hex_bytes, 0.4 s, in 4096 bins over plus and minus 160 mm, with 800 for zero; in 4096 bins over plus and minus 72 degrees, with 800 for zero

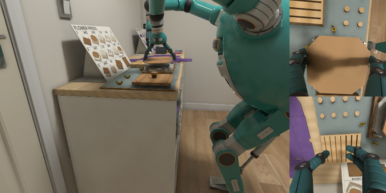R 38 75 1200, 0 100 1, -23 1 -97, 42, tips 0 -30 146, 12 29 147, -12 29 147. L 77 139 990, 7 96 25, 98 -2 -22, 126, tips 0 84 140, 12 -83 142, -12 -83 142. Base. Camera 1016, -1 34 94, 100 4 0

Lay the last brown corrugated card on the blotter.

800800800800800800AA88008008008008008008008008007FC8078228047A180E000800800800800800800800800800800800800
